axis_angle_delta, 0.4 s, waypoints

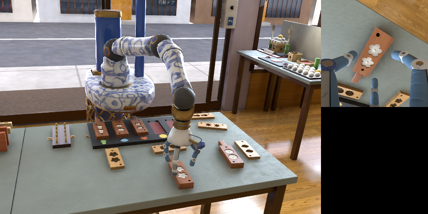R 666 117 58, -1 0 -100, -6 -100 0, 84, tips 0 -51 147, 43 25 147, -43 25 146. Base. Camera 1561 -266 664, -88 30 -37, 30 95 5

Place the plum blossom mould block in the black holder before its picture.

position: 0.2 -0.1 -3.3; gripper: 8.5; thumb: 0.0 0.0 0.0; index: 0.0 0.1 0.0; middle: 0.0 0.0 0.0
